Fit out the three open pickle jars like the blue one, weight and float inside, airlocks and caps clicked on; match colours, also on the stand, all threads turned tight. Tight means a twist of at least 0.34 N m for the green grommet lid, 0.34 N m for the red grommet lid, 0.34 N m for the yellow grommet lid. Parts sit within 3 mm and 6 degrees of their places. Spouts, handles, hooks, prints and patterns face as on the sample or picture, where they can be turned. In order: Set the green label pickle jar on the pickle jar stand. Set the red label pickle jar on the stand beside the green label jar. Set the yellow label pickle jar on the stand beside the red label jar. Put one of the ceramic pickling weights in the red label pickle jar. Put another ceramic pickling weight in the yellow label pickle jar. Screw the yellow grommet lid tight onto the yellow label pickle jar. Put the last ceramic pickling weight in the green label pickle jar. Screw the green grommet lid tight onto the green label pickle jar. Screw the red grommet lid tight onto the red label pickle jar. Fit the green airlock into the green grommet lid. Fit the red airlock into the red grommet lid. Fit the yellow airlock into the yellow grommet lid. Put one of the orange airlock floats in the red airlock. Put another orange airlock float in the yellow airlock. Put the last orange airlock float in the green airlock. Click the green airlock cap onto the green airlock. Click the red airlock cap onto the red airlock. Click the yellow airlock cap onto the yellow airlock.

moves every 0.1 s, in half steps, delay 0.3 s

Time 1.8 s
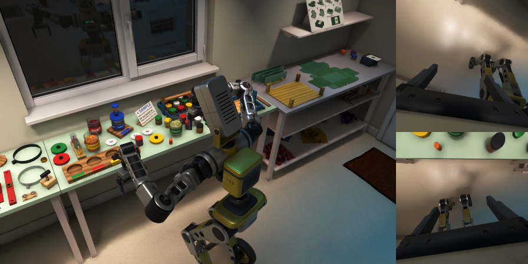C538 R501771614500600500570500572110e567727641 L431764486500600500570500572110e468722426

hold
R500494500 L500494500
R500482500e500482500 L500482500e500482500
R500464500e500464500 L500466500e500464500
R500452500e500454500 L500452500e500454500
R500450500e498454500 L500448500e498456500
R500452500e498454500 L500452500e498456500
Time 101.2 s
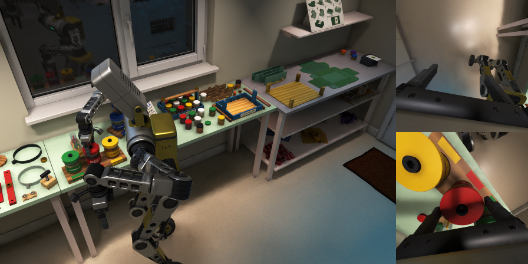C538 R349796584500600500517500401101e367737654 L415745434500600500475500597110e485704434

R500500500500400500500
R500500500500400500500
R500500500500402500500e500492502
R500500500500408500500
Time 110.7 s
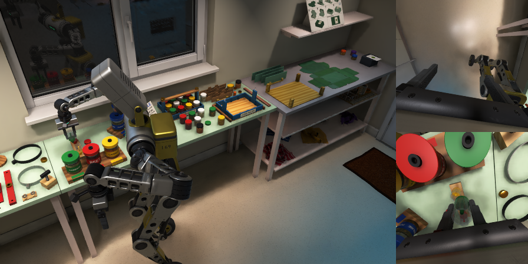C538 R319784596499600500414499449034e365734652 L415745434500600500475500597110e485704434

R519480418
R512502447
R505520476
R501520494
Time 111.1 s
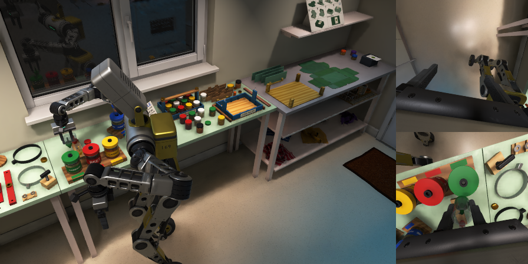C538 R324776575499600501414500449034e354732640 L415745434500600500475500597110e485704434

R500512500
hold
hold
R500500500
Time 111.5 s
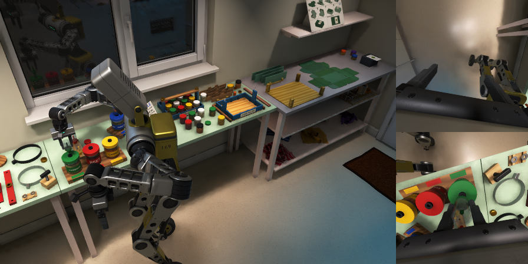C538 R326778568499600500414500449034e351734634 L415745434500600500475500597110e485704434

hold
R500502500
R498508500e500498500
R498518500
R496524500
R498528500
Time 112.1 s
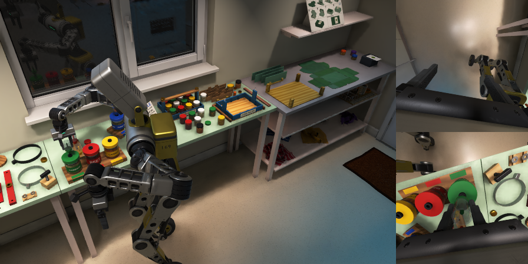C538 R326779568499600500414500449034e351734635 L415745434500600500475500597110e485704434

R500528500
R500530500
R500530500
R500538500
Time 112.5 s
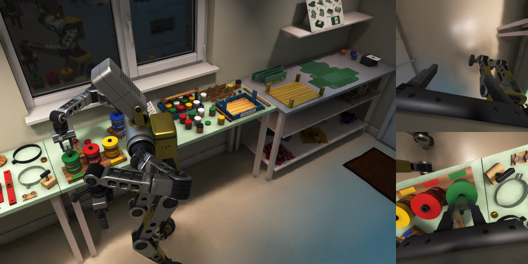C538 R325783568500600500414500449034e352735635 L415745434500600500475500597110e485703434

R500540500
R500538500
R500530500
R500518500
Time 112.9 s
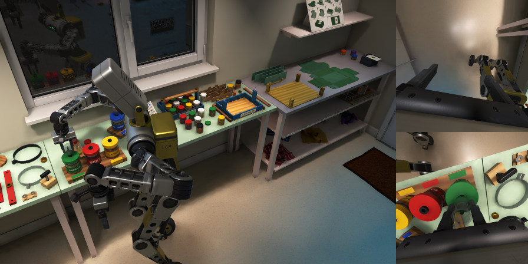C538 R325784568499600500414500449034e352736634 L415745434500600500475500597110e485703434

R500506500
R500498500
R500494500
hold
hold
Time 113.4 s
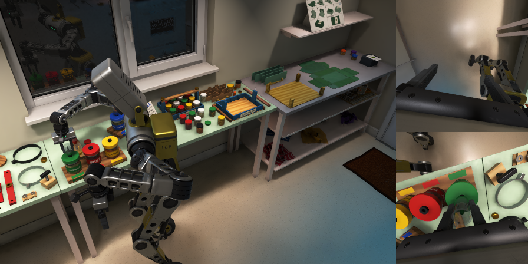C538 R325784568500600500414500449034e352736634 L415745434500600500475500597110e485704434

R500494500500500500522
hold
hold
hold
R500496500
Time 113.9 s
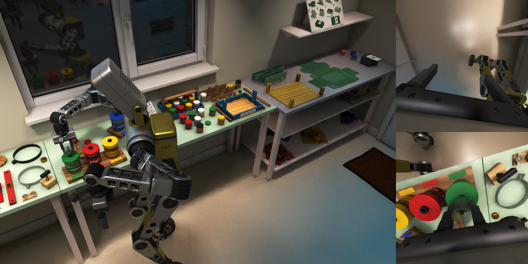C538 R325784568500600500414500449046e352736635 L414745434500600500475500597110e485703434

R500484500
R500464500
R500442500
R497440506500504500500
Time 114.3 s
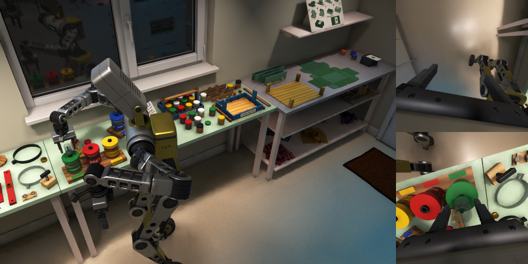C538 R325783568500600500414500449056e352735635 L415745434500600500475500597110e485703434

R496458518500510500500
R490484539500518500500
R481506562500526500500
R475524582500532500506
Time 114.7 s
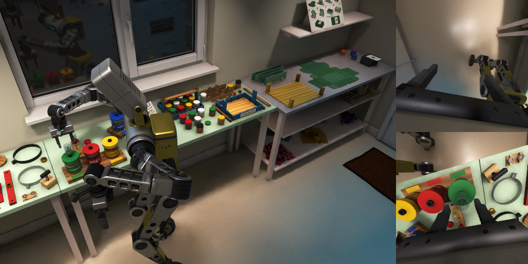C538 R325773568500600500413500450056e351731634 L415745434500600500475500597110e485703434

R472534590500536500500
R472538592500536500500e541502551
R472538593500534500500
R472538593500532500500
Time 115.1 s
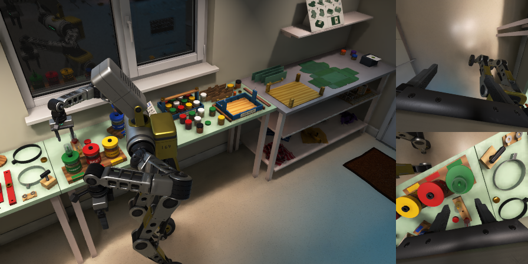C538 R322773580500600500406500466062e356731642 L415745434500600500475500597110e485703434

R472542592502532500500
R472544592502534500500
R472544592500534500500
R475544586500530500500
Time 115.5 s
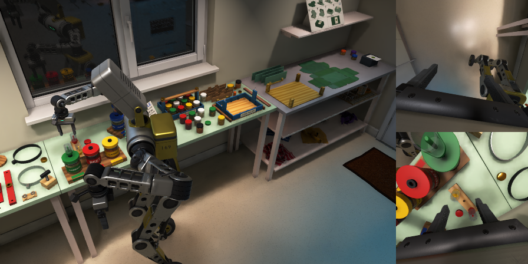C538 R315781600500600500400500491062e365733652 L415745434500600500475500597110e485704434

R478544574500526500500
R484542553500520500500
R491536525
R497526508
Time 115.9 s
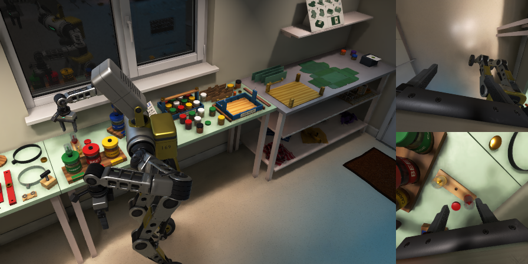C538 R310790620500600500401500516062e371735657 L415745434500600500475500597110e485704434

R500514500
R500506500
hold
hold
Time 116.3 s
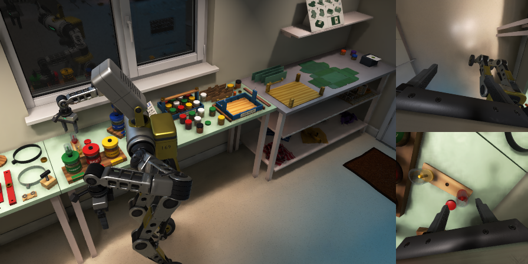C538 R307798627501600500403501525062e372736658 L415745434500600500475500597110e485704434

R500508500
R500518502
R502534502
R500548500
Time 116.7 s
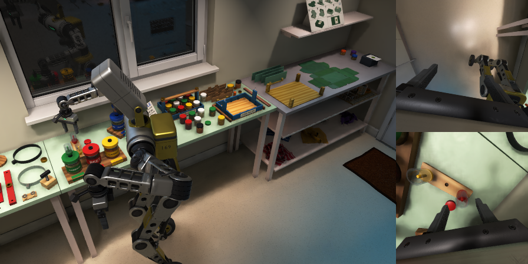C538 R307799627500600500403500524062e372737658 L415745434500600500475500597110e485704434

R500552500
R500546500
R500532500
R500520500
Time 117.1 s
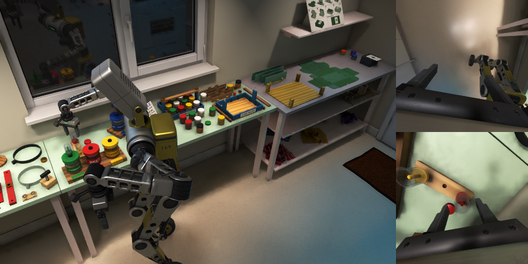C538 R307807627500600500403500524062e372738657 L415745434500600500475500597110e485704434

R500510500
hold
hold
R500500500500500500460
